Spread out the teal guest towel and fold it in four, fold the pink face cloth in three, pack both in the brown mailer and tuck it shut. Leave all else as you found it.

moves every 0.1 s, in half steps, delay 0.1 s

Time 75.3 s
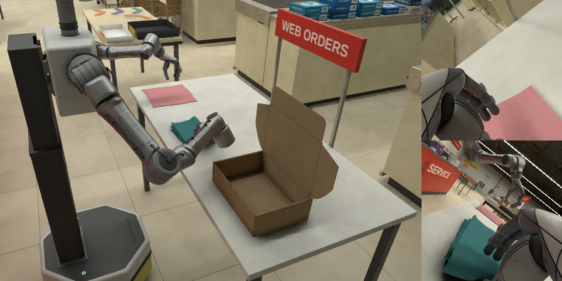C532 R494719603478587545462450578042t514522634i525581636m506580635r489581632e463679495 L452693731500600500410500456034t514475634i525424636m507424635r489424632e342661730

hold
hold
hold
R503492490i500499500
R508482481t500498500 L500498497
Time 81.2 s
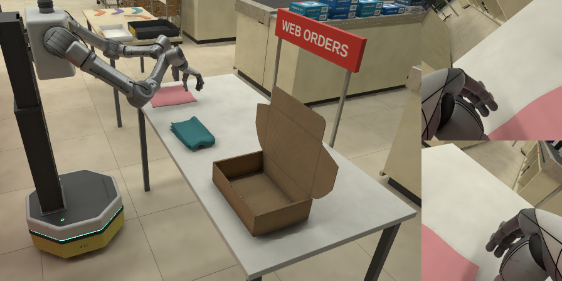C532 R478705725497600499591503540049t513518634i525583635m507584635r489584631e420677637 L458705769497600499408497460050t513482634i525416636m507416635r489416632e354673789

hold
hold
hold
hold
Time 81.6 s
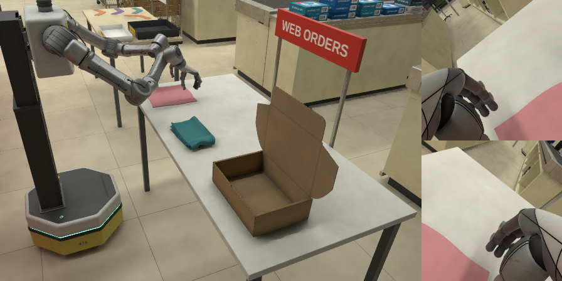C532 R477706727497600499591503540049t513518634i525583635m507584635r489584631e419677639 L457705771497600499408497460050t513482634i525416636m507416635r489416632e353673790

hold
R496498502
hold
hold
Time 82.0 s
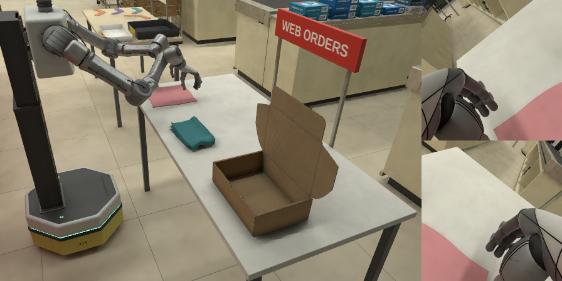C532 R477706728497600499591503540049t513518634i525583635m507584635r489584631e419677639 L457705771497600499408497460050t513482634i525416636m507416635r489416632e353673791

hold
R501508498 L500508503
R505522496500502500500 L504522508
R511544496 L512544514500502500500
